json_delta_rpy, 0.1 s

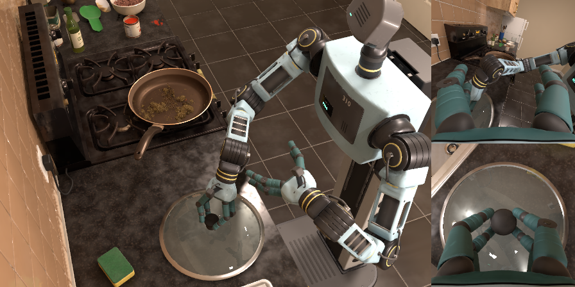R 534 88 63, 42 33 -84, 61 -79 -1, 28, tips 19 -22 132, 19 23 132, -19 21 131, -19 -20 131. L 386 134 307, 20 -97 -13, -95 -22 21, 112, tips 19 66 131, 19 -66 131, -19 -66 131, -19 66 131. Camera 762 756 1184, -23 -63 -75, -94 35 -1

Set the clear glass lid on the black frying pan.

{"right": {"position": {"x": 0.5, "y": 0.3, "z": -0.3}, "grip": 0.00, "thumb": {"thumb_x": 0.0, "thumb_y": 3.8, "thumb_z": -1.8}, "index": {"index_x": 0.0, "index_y": -5.2, "index_z": -2.7}, "middle": {"middle_x": 0.0, "middle_y": -6.3, "middle_z": -2.2}, "ring": {"ring_x": 0.0, "ring_y": 6.1, "ring_z": -2.2}}, "left": {"position": {"x": 0.5, "y": 0.2, "z": -0.2}}}
